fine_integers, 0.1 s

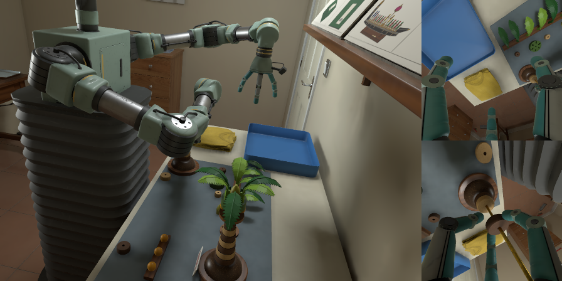R 346 107 156, -31 31 -90, -64 63 44, 41, tips 0 -25 146, 27 14 146, -27 14 146. L 582 256 319, 0 0 -100, 0 -100 0, 142, tips 0 82 147, 71 -41 147, -71 -41 147. Base. Camera 570 -909 648, -12 89 -43, 98 18 10
34606,10705,15606,11226,-26790,-6158,4102,0,-2495,14565,2701,1386,14640,-2675,1405,14632,58154,25571,31932,31397,12,-17,14210,0,8201,14657,7109,-4105,14652,-7109,-4105,14653,0,0,0

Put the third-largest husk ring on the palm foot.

34533,10703,11875,11222,-26817,-6144,2599,0,-2486,14547,2275,1341,14551,-2271,1359,14552,58156,25569,31929,31408,14,-26,14210,0,8201,14656,7110,-4105,14652,-7110,-4105,14652,6,-6,-2
